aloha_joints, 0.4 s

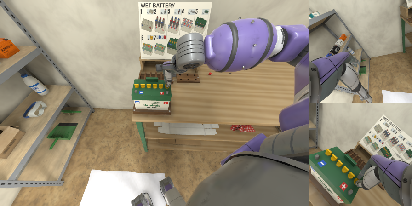R joints 113 73 -102 136 49 -79 85, 422 -256 1027, -1 -1 -100, 96 -28 -1, 0, tips 15 36 124, 17 56 126, 6 44 63, -10 43 56. L joints 4 54 50 134 69 -99 15, 331 398 1094, 0 0 -100, -100 0 0, 96, tips 15 12 123, 21 -106 124, 4 -106 125, -13 -107 122. Torso joints 485. Base. Head -27 53. Camera 123 -34 1367, 53 -28 -80, -46 -89 0
[0.064, 0.946, 0.865, 2.343, 1.209, -1.722, 0.255, 1.00, 0.015, 0.012, 0.123, 0.021, -0.106, 0.124, 0.004, -0.106, 0.125, -0.013, -0.107, 0.122, 1.970, 1.269, -1.773, 2.368, 0.848, -1.378, 1.479, 0.00, 0.015, 0.036, 0.124, 0.017, 0.056, 0.126, 0.006, 0.044, 0.063, -0.010, 0.043, 0.056, 0.485, 0.000, 0.000, 0.000, -0.480, 0.931]

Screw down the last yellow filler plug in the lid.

[0.064, 0.947, 0.863, 2.343, 1.208, -1.722, 0.255, 1.00, 0.015, 0.012, 0.123, 0.021, -0.106, 0.124, 0.004, -0.106, 0.125, -0.013, -0.107, 0.122, 1.968, 1.445, -1.733, 2.214, 1.314, -0.877, 0.346, 0.05, 0.015, 0.032, 0.124, 0.015, 0.063, 0.125, 0.006, 0.043, 0.070, -0.010, 0.040, 0.062, 0.485, 0.000, 0.000, 0.000, -0.479, 0.930]
